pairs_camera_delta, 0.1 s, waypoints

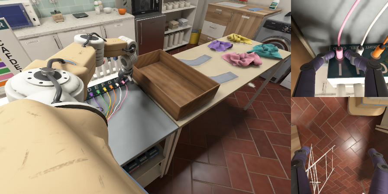R 496 371 101, 0 72 69, -57 -57 59, 126, tips 0 -71 147, 0 71 147. L -142 -98 878, -25 38 89, -83 39 -40, 21, tips 0 19 146, 0 -18 147. Base. Head 55 44. Camera 590, 0 -72 -70

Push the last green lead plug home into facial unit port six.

R: position x=+0 y=+0 z=+0 rotation rx=+0.1 ry=+0.0 rz=+0.0 grip=-21 thumb thumb_x=+0 thumb_y=+11 thumb_z=-1 index index_x=+0 index_y=-11 index_z=-1 | L: position x=+5 y=-15 z=-26 rotation rx=+0.2 ry=+0.4 rz=+0.4 grip=+4 thumb thumb_x=+0 thumb_y=+2 thumb_z=+0 index index_x=+0 index_y=-2 index_z=+0 | base forward=+0 left=+0 turn_left=+0.0 | head pan=-0.1 tilt=+0.0
